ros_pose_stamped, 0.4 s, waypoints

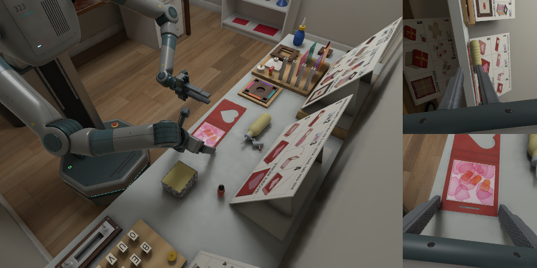R 739 27 17, 5 59 -81, 100 -9 0, 118. L 633 275 1, 100 -9 0, 0 0 100, 26. Base. Camera 1051 -450 778, -33 53 -78, 86 51 -2
right_pose: {position: {x: 0.7387, y: 0.0268, z: 0.0169}, orientation: {x: -0.701, y: -0.643, z: -0.227, w: 0.209}}
right_gripper: {position: 0.1185}
left_pose: {position: {x: 0.6326, y: 0.2751, z: 0.0008}, orientation: {x: 0.521, y: 0.478, z: 0.479, w: 0.521}}
left_gripper: {position: 0.0263}
base: {forward: 0.0000, left: 0.0000, turn_left: 0.000}

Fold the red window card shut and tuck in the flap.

right_pose: {position: {x: 0.6980, y: 0.0328, z: 0.0169}, orientation: {x: -0.701, y: -0.643, z: -0.228, w: 0.208}}
right_gripper: {position: 0.1087}
left_pose: {position: {x: 0.6470, y: 0.2744, z: 0.0008}, orientation: {x: 0.521, y: 0.481, z: 0.478, w: 0.519}}
